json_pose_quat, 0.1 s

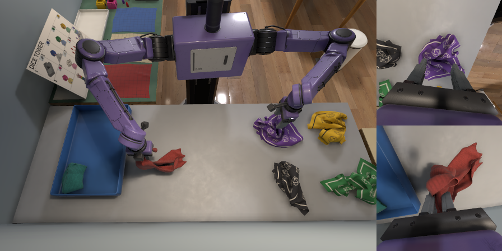R 514 -328 922, 6 0 -100, 10 100 1, 16. L 391 287 932, 0 0 -100, -99 12 0, 61. Base. Camera 766 -151 1757, -42 2 -91, 8 100 -1
{"right": {"position": [0.514, -0.328, 0.922], "rotation": [0.029, 0.048, 0.998, 0.002], "gripper": 0.016}, "left": {"position": [0.391, 0.287, 0.932], "rotation": [0.001, 0.662, -0.750, 0.000], "gripper": 0.061}, "base": [0.000, 0.000, 0.000]}

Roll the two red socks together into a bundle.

{"right": {"position": [0.526, -0.385, 0.922], "rotation": [0.035, 0.048, 0.998, -0.003], "gripper": 0.013}}
